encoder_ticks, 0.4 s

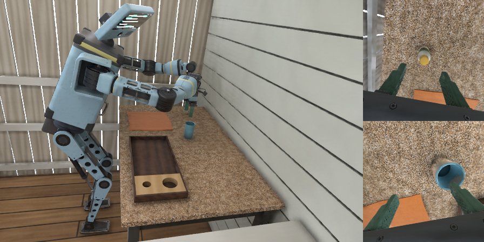R joints 100 19 -71 75 74 -101 53, 577 -110 146, -1 -1 -100, 0 -100 1, 95. L joints 97 14 -53 50 56 -104 26, 657 197 152, 0 0 -100, 0 -100 0, 63. Torso joints 439. Base. Camera 142 -1357 699, 28 86 -43, 96 -24 13
3181,2263,1236,2902,2889,901,2650,95,3156,2208,1449,2616,2685,867,2349,63,439,0,0,2048

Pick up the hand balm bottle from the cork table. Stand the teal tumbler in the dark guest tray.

3172,2305,1225,2918,2894,921,2628,95,3135,2203,1444,2600,2676,897,2340,53,439,0,0,2048
